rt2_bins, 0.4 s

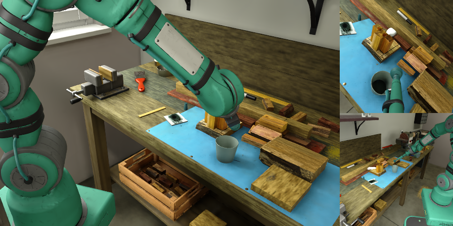R 470 -386 940, 72 -10 -68, 32 -82 47, 40. Camera -345 -423 1429, 83 25 -49, 29 -96 1

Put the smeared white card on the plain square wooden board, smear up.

0 174 193 128 133 111 155 0
